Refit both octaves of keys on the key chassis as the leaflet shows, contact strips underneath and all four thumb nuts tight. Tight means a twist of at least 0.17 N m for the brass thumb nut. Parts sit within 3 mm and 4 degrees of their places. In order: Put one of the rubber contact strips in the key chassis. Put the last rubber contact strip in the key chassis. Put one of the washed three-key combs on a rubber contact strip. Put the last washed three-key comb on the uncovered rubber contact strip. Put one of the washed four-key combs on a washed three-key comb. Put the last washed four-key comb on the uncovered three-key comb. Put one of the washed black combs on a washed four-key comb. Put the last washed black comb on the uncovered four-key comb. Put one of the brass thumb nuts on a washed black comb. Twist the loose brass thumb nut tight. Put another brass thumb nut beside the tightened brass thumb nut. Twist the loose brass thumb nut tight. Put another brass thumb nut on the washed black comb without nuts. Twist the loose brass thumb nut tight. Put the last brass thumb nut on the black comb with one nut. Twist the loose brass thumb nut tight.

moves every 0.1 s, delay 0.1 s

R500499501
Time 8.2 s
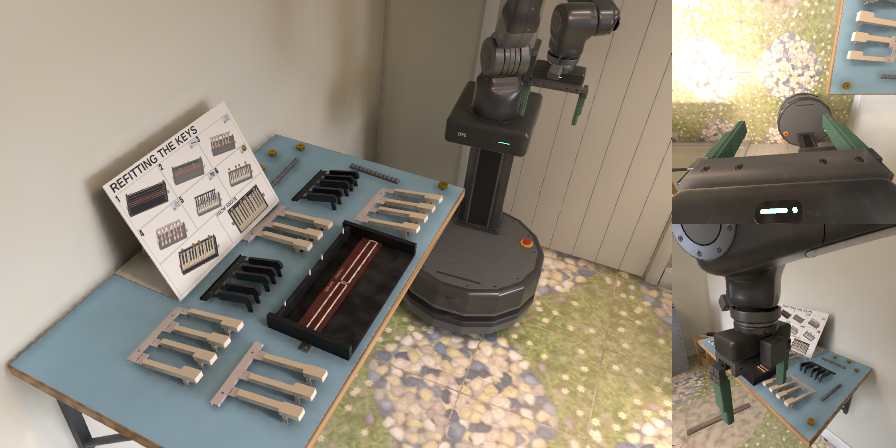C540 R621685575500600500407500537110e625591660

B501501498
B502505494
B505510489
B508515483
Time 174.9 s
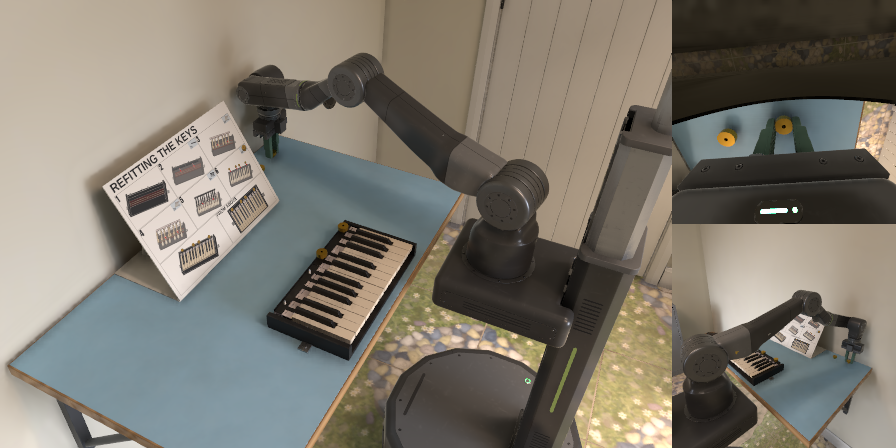C540 R448752636500600500545500589023e507661572

hold
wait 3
R501491499
R501481499
R501468499
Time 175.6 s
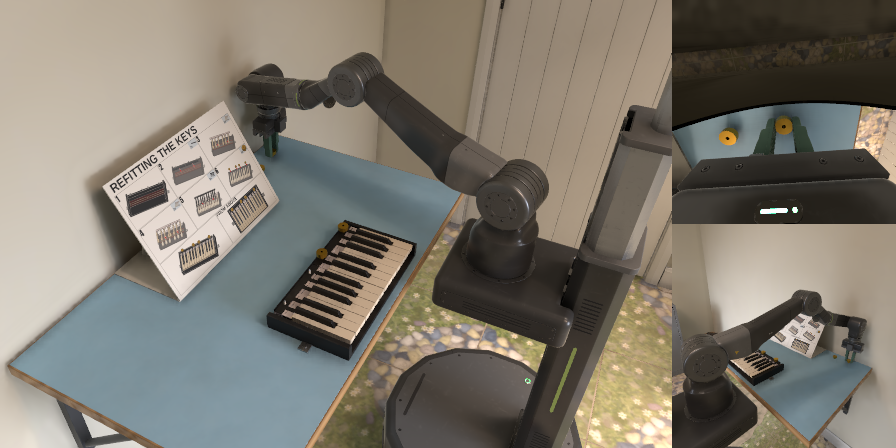C540 R448750636500600500545500589023e507660572

R501460497500498500500
R504461485500489500500
R508468471500478500500
R511479455500466499500
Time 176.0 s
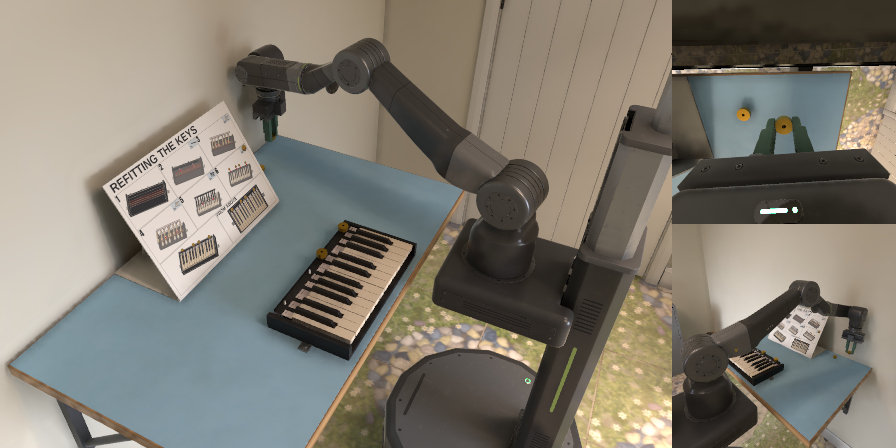C540 R449735633500600500535500594023e510651569

R513488445500458499500
R515495440500455500500
R516498440500455500500
R516499439500454500500
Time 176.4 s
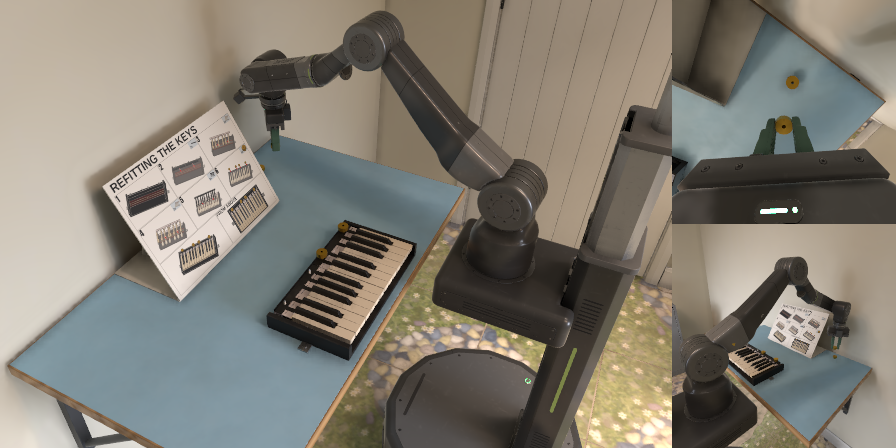C540 R455731610500600501475499597023e515631556

R515499439499454500500
R515499440499454500500
R515499440500454499500
R516499440500454499500
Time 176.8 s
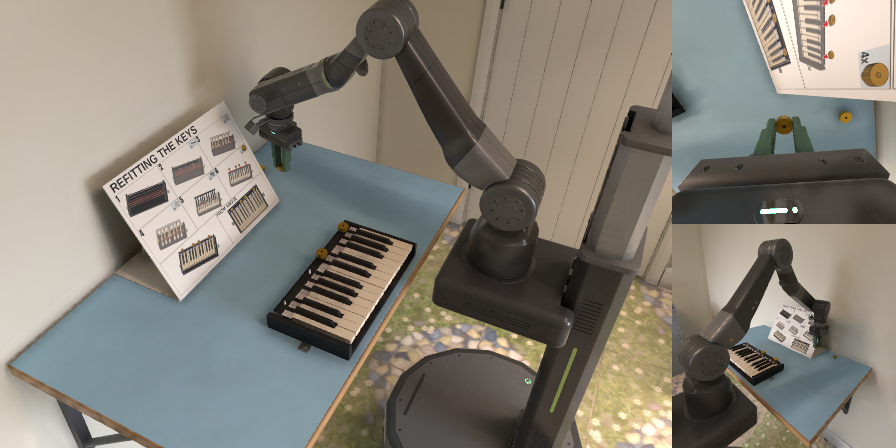C540 R461731584499600500419499559023e520618542

R516499440499454500500
R516499441499454500500
R515499440499454500500
R515499440499455500500
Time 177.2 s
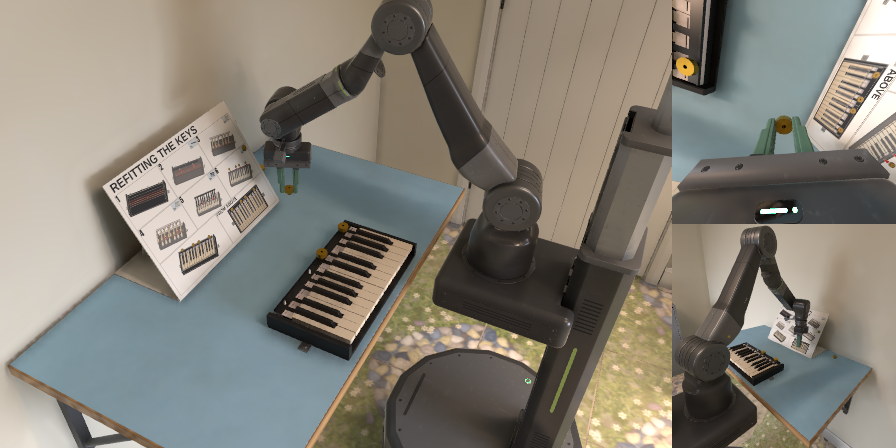C540 R467731558500600500400500495023e526609528

R515499441500455500500
R516499441500454500500
R516499440499454500500
R516499441499454500500
